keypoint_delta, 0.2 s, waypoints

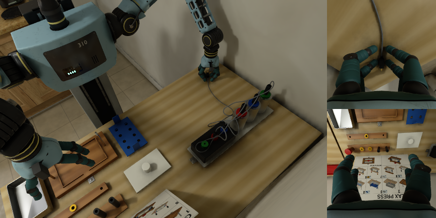R -283 460 165, 0 100 0, 82 0 57, 112, tips 19 -66 131, 19 66 131, -19 66 131, -19 -66 131. L 162 760 745, 0 100 -6, -100 0 8, 16, tips 19 16 130, 19 -16 131, -19 -16 131, -19 17 130. Base. Camera 776, -7 81 59, 100 9 0

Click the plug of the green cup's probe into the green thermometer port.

R500501499 L500502500511500499488500501t500493500i500507500m500506501r500494500 B500500500
